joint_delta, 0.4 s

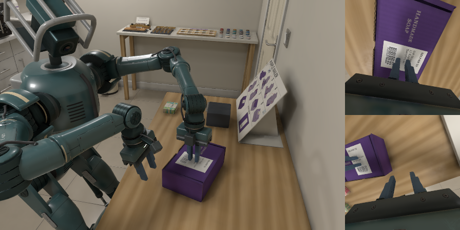R joints 107 48 -98 120 -85 77 -99, 422 -140 146, 19 15 -97, -16 -97 -18, 40. L joints 105 12 -108 76 -74 77 -38, 524 23 101, 5 -2 -100, 99 -14 5, 14. Torso joints 311. Base. Camera 688 -717 706, -27 82 -50, 95 32 1

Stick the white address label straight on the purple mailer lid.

R500500500499500500499500 L482495495484498496489540
